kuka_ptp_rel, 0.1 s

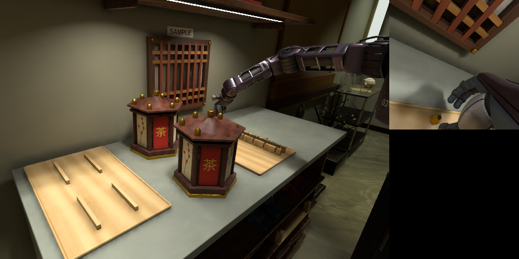R joints 83 65 -120 62 62 -52 95, 470 -575 72, -2 2 -100, 24 -97 -3, 30, tips 12 18 105, 20 61 105, 5 61 105, -8 34 55, -18 32 50. Torso joints 773. Base. Camera 619 519 446, -3 -93 -37, -100 1 6

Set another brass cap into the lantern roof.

PTP_REL {A1 -1.42, A2 -0.68, A3 0.32, A4 -1.94, A5 0.87, A6 1.28, A7 -0.08}
